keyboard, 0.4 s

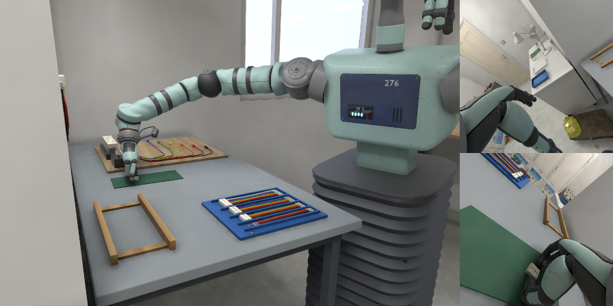R -284 329 925, 0 100 0, 15 0 -99, 15, tips 14 20 90, 14 58 92, 5 37 62. L 290 -56 484, 0 100 0, 68 0 74, 81, tips 13 10 103, 18 -89 104, 3 -90 105. Base. Camera 330, 0 25 97, 100 0 0

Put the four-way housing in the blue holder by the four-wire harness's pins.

R> a1 f1 x2 thumb 0 3 0 index 0 -2 -1
